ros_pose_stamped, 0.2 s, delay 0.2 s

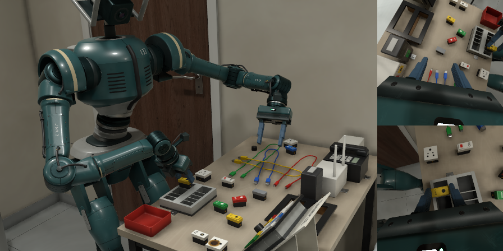R 293 57 68, -12 58 -81, 98 19 -1, 43. L 476 287 170, 20 -57 -79, -94 -34 0, 60. Base. Camera 1262 -824 691, -69 65 -32, 70 71 -6
right_pose: {position: {x: 0.2925, y: 0.0566, z: 0.0678}, orientation: {x: -0.604, y: -0.734, z: -0.195, w: 0.242}}
right_gripper: {position: 0.0435}
left_pose: {position: {x: 0.4763, y: 0.2871, z: 0.1699}, orientation: {x: 0.775, y: -0.545, z: 0.262, w: 0.186}}
left_gripper: {position: 0.0601}
base: {forward: 0.0000, left: 0.0000, turn_left: 0.000}

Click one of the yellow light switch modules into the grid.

right_pose: {position: {x: 0.2929, y: 0.0563, z: 0.0565}, orientation: {x: -0.604, y: -0.734, z: -0.195, w: 0.241}}
right_gripper: {position: 0.0336}
base: {forward: -0.0001, left: 0.0000, turn_left: 0.000}
